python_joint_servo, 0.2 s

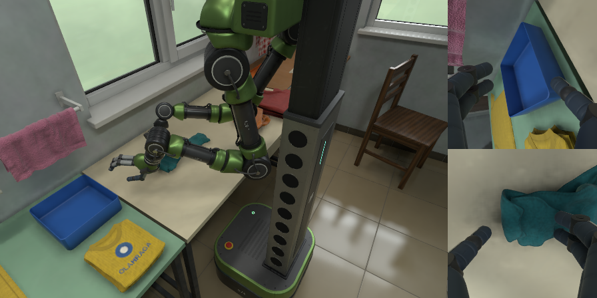R joints -46 23 79 29 -77 130, 439 219 190, 1 -4 -100, 10 -99 4, 77, tips 0 -47 146, 12 46 147, -12 46 147. L joints 38 -21 136 10 -92 1, 415 436 300, 78 45 -44, -29 -37 -88, 70, tips 0 44 146, 12 -44 147, -12 -43 147. Torso joints 582. Base. Camera -327 809 979, 46 -63 -62, -82 -57 -3
right.servo_j([-0.803, 0.402, 1.384, 0.498, -1.348, 2.271])
right.gripper.move(0.077)
right.move_thumb(0.000, -0.047, 0.146)
right.move_index(0.012, 0.046, 0.147)
right.move_middle(-0.012, 0.046, 0.147)
left.servo_j([0.660, -0.360, 2.382, 0.169, -1.614, 0.013])
left.gripper.move(0.070)
left.move_thumb(0.000, 0.044, 0.146)
left.move_index(0.012, -0.044, 0.147)
left.move_middle(-0.012, -0.043, 0.147)
torso.move(0.582)
base.move(0.000, 0.000, 0.000)

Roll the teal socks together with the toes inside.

right.servo_j([-0.803, 0.397, 1.340, 0.502, -1.306, 2.246])
right.move_thumb(0.000, -0.048, 0.146)
right.move_index(0.012, 0.047, 0.147)
left.move_thumb(0.000, 0.044, 0.145)
left.move_middle(-0.012, -0.044, 0.147)
